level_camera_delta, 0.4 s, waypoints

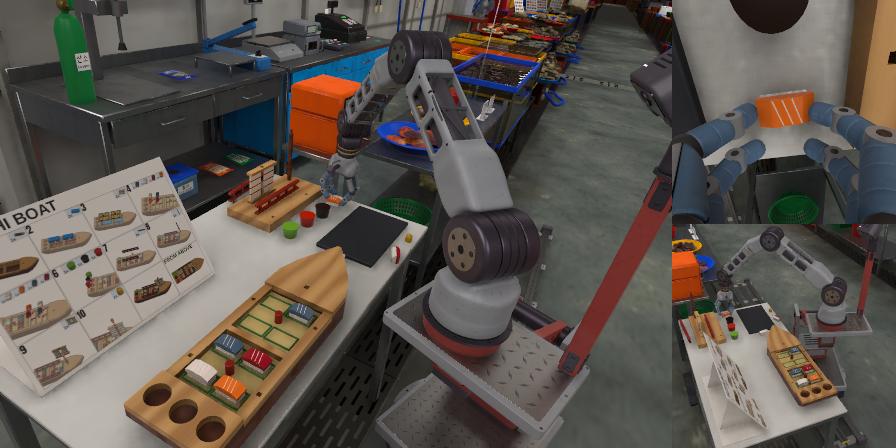R 70 661 1260, -7 100 5, -85 -9 52, 42, tips 18 -30 147, 18 29 146, -18 26 146, -18 -26 146. Base. Camera 1507, 5 52 85, 100 -10 0

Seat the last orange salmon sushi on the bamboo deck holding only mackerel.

R500502499500500499523t500491500i500515501m500512501r500488501 B500500500
